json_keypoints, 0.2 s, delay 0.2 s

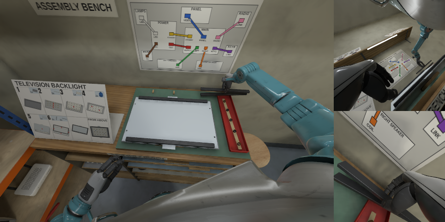R 541 -559 88, 0 0 -100, 88 -48 0, 14, tips 14 31 124, 23 59 125, 5 61 125. L 302 97 112, 56 -66 -50, -33 38 -87, 18, tips 15 -31 124, 21 -64 125, 4 -63 125. Base. Head -20 52. Camera 115 -26 613, 58 -21 -79, -34 -94 0
{"right": {"points": [541.6, -558.9, 207.7, 526.3, -550.8, 87.7, 556.4, -567.3, 87.6], "thumb": [14.4, 31.1, 123.9], "index": [22.7, 59.4, 125.5], "middle": [4.8, 61.5, 125.1]}, "left": {"points": [235.3, 176.4, 171.7, 296.0, 104.0, 95.4, 308.3, 89.6, 128.0], "thumb": [14.7, -30.6, 124.2], "index": [20.6, -63.7, 125.1], "middle": [3.6, -62.9, 125.5]}, "base": [0.0, 0.0, 0.000], "head": [-0.348, 0.906]}

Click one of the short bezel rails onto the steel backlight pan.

{"right": {"points": [543.6, -488.1, 224.2, 534.3, -484.7, 104.2, 553.4, -490.5, 104.2], "thumb": [17.6, 44.0, 119.9], "index": [20.3, 50.8, 121.6], "middle": [4.6, 57.5, 123.0]}, "left": {"points": [235.3, 176.4, 171.3, 296.1, 103.9, 95.1, 308.2, 89.7, 127.5], "thumb": [14.8, -30.9, 124.3], "index": [20.6, -63.6, 125.1], "middle": [3.6, -62.8, 125.5]}, "base": [0.2, -0.1, 0.000], "head": [-0.346, 0.906]}
